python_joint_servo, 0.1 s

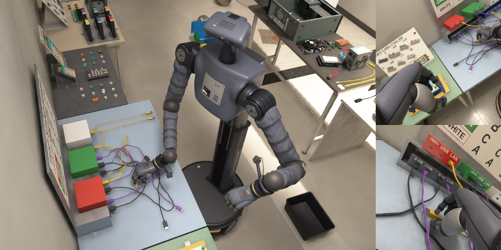R joints 13 6 -53 82 -45 -73 90, 522 -59 21, 37 -11 -92, 83 -41 38, 4, tips 16 33 124, 16 60 126, 6 43 74, -10 40 66, -21 39 59. L joints -9 45 39 121 80 -98 -13, 367 398 294, -8 -17 -98, -90 44 0, 13, tips 15 -27 124, 15 -67 126, 7 -44 74, -10 -41 66, -21 -39 60. Torso joints 820. Base. Camera 961 713 1423, -47 -48 -74, -75 66 5
right.servo_j([0.233, 0.104, -0.921, 1.432, -0.792, -1.282, 1.563])
right.gripper.move(0.004)
right.move_thumb(0.016, 0.033, 0.124)
right.move_index(0.016, 0.060, 0.126)
right.move_middle(0.006, 0.043, 0.074)
right.move_ring(-0.010, 0.040, 0.066)
right.move_little(-0.021, 0.039, 0.059)
left.servo_j([-0.164, 0.785, 0.684, 2.109, 1.404, -1.703, -0.234])
left.gripper.move(0.013)
left.move_thumb(0.015, -0.027, 0.124)
left.move_index(0.015, -0.067, 0.126)
left.move_middle(0.007, -0.044, 0.074)
left.move_ring(-0.010, -0.041, 0.066)
left.move_little(-0.021, -0.039, 0.060)
torso.move(0.820)
base.move(0.000, 0.000, 0.000)

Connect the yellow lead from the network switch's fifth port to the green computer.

right.servo_j([0.238, 0.105, -0.917, 1.423, -0.788, -1.275, 1.562])
right.move_thumb(0.015, 0.033, 0.124)
right.move_little(-0.022, 0.040, 0.059)
left.servo_j([-0.163, 0.785, 0.683, 2.108, 1.404, -1.703, -0.234])
base.move(0.000, 0.000, 0.001)
